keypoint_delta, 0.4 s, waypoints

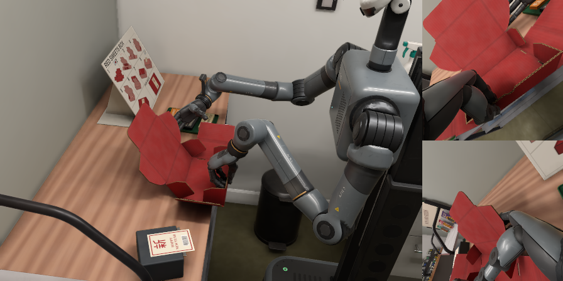R -37 807 1269, 6 5 -100, -89 46 -3, 96, tips 17 -24 117, 30 112 120, 6 115 119, -18 111 119. L 93 878 1060, 19 98 -3, 97 -19 -17, 0, tips 16 -29 123, 23 -42 122, 6 -42 121, -13 -48 121. Base. Camera 931, 3 56 82, 100 -6 0

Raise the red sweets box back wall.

R527514499484545492475496512t500501499i501506496m500502499r499506496 L461501531500499501500499501t506465484i498517490m500509494r500499500 B500500500
